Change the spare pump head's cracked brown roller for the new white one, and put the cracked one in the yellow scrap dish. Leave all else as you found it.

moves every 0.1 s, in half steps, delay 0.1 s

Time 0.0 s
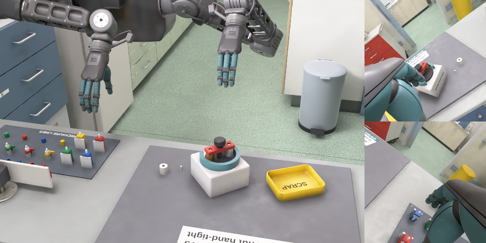C530 R435644534500600500473500404096t515488623i521606624m504606625r487607622e354580580 L528629540500600500527500596096t515512623i521394624m504394625r487393622e572635625

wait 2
Li501500500r500511501
Li502500500m501500500r500542494
Lm502500500r502564467
Li502500500r503553448
Lr503526454
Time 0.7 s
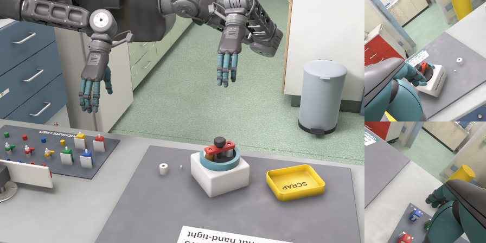C530 R435644534500600500473500404096t515488623i521606624m504606625r487607622e354580580 L528629540500600500527500596096t515512623i523395624m505394625r488435615e572635625

Lr501504475
Lr500500492
Lt500499500i500501500m500501500r500499496
L499500496500506500500t500488501i500515501m500512500
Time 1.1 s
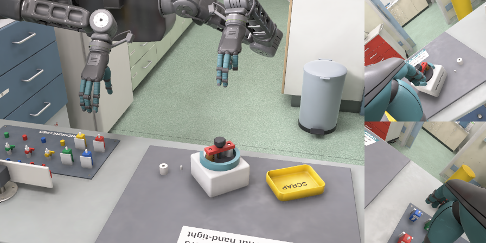C530 R435644534500600500473500404096t515488623i521606624m504606625r487607622e354580580 L528629540500600500527500596096t515512623i524395624m506394625r490460568e572635625

L497502490500518500500
L497506477500534500500t500485501i500513500m500512500
L497508465500552500500t500488500i500511500m500512500
L494510455500566500500t500487500i500512500m500512500
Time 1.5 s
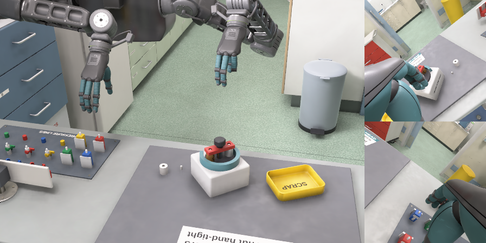C530 R435644534500600500473500404096t515488623i521606624m504606625r487607622e354580580 L528629538500600500538500592078t515500624i524410625m506406625r490459566e572635623

L493510449500576500500t500487500i500512500m500512500
L491512446500582500500t500488500i500506500m500512500
L491512444500584500500t500496500i500505500m500505500
L493512447500582500500t500498500i500504500m500505500e518412426
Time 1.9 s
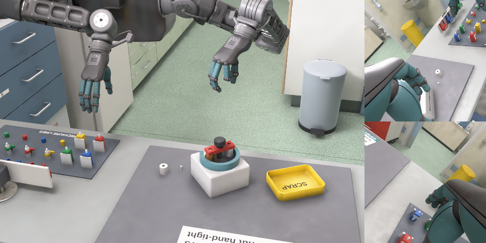C530 R435644534500600500473500404096t515488623i521606624m504606625r487607622e354580580 L526632528500600500579500562048t515485624i524423625m506420625r490459566e576627612

L493512447500582502500t500502500i500501500m501500500e516384425
L493512449498578502500t501487498i499506499m500508498r500500499
L494510453498572500500t500497500i500501500m500502500r500501500
L498510455498568500500t501485497i499508498m500508498r500500498e468336419
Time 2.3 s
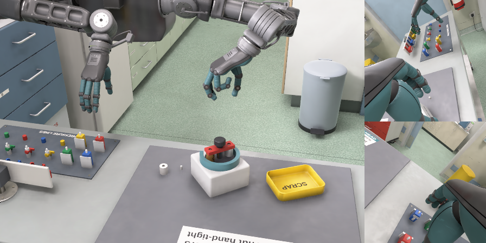C530 R436644534500600500473500404096t515488623i521606624m504606625r487607622e354580580 L524634516500600500600500503036t516478624i523427625m506427625r490459566e578597593

L496510453500570500500t499504501i500498501m500498501r500500501e440350405
L491510448500576502500
L487510446500580502500r500500501
L487510446498582502500
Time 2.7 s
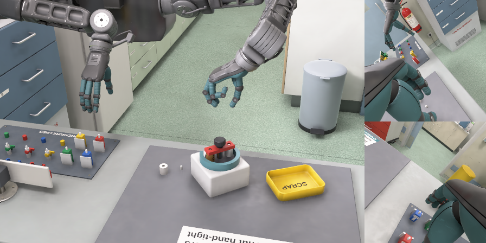C530 R436644534500600500473500404096t515488623i521606624m504606625r487607622e354580580 L523636506500600500589500454037t515478624i523427626m506427625r490460566e563573572

L489512446498584500500
L491512446500582500500
L491510448500578500500
L492510455500570500500
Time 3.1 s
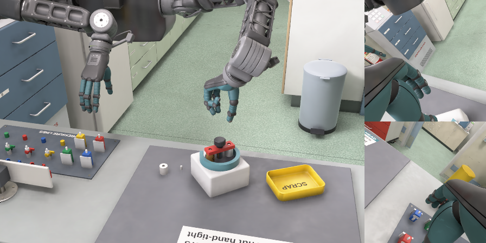C530 R435644534500600500473500404096t515488623i521606624m504606625r487607622e354580580 L521639495500600501549501413039t515480625i523426626m506426625r490460566e542573554

L495508463498558500500e423508458
L496508469498546500500e427496470
L499504478498532500500e440490478
L498502486500522498500e455494486
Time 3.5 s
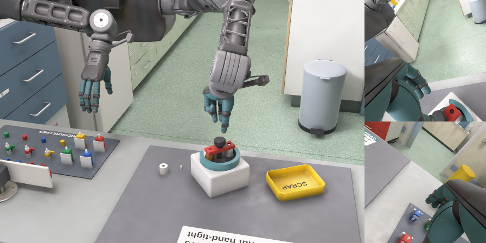C530 R435644534500600500473500404096t515488623i521606624m504606625r487607622e354580580 L520641489499600500515500401039t515480625i523426626m506426625r490460566e530574548

L501500492e474496495
L501500496500504500500
hold
hold
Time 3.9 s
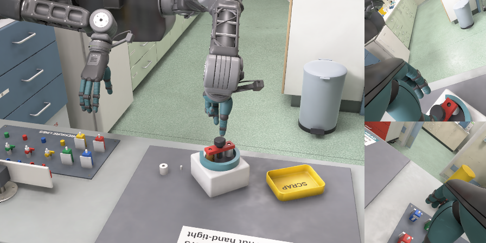C530 R435644534500600500473500404096t515488623i521606624m504606625r487607622e354580580 L519641486500600500505500400039t515480625i523426626m506426625r490460566e524573546

L500500500498466500500e508496503
L498500500498434500500
L500500498500416500500e547508514
L498502498502422500500e564518523
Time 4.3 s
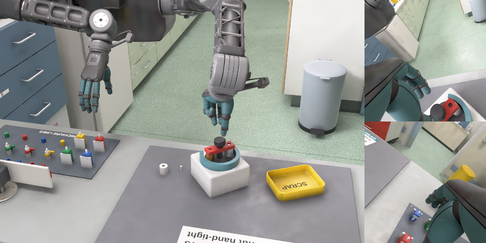C530 R435644534500600500473500404096t515488623i521606624m504606625r487607622e354580580 L519641486500600499526500404039t515480625i523426626m506426625r490460566e526573547

L498502500502448500500
hold
hold
hold
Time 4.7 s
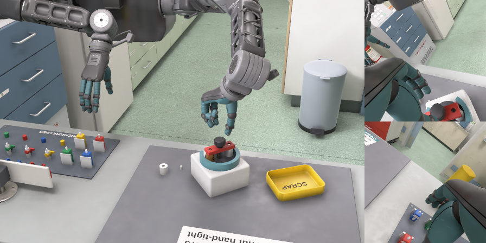C530 R436644534500600500473500404096t515488623i521606624m504606625r487607622e354580580 L519641486500600501560500420039t515480625i523426626m506426625r490460566e534575549

hold
L500498500
R500498500e500506502 Le502506502
Re498512502 L500498500e501512504
